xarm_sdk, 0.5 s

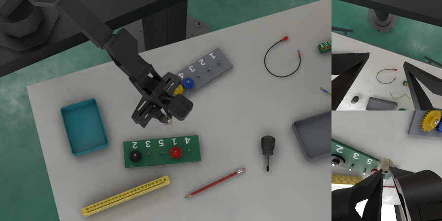R 527 -227 80, 33 17 -93, -47 89 0, 13. L 314 112 174, -5 1 -100, 5 100 1, 66. Camera 951 -413 1416, -31 13 -94, 42 91 -1
right.set_servo_cartesian([527.5, -227.5, 79.5, 179.9, 21.6, -152.3])
right.set_gripper_position(166)
left.set_servo_cartesian([313.5, 112.1, 174.1, 179.6, -2.9, 177.2])
left.set_gripper_position(850)

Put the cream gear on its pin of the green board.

right.set_servo_cartesian([571.7, -296.5, 70.4, 180.0, 21.4, -161.1])
right.set_gripper_position(37)
left.set_servo_cartesian([313.5, 112.1, 174.0, 179.6, -2.9, 177.2])
